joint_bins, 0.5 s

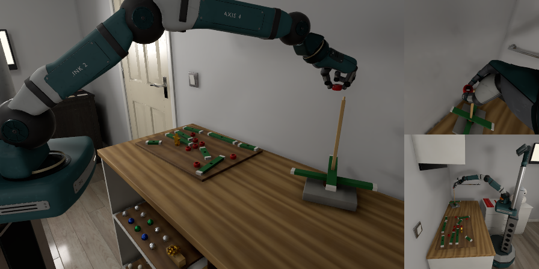R joints -4 47 53 29 53, 862 85 1179, 35 50 -79, 81 -59 -1, 10, tips 15 30 124, 15 66 125, 6 44 63. Torso joints 678. Base. Camera 364 -595 1322, 13 93 -35, 99 -16 -4

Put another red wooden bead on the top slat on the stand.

132 135 116 133 128 0 128 128 128 128 128 128 128 128 128 128 128 128 128
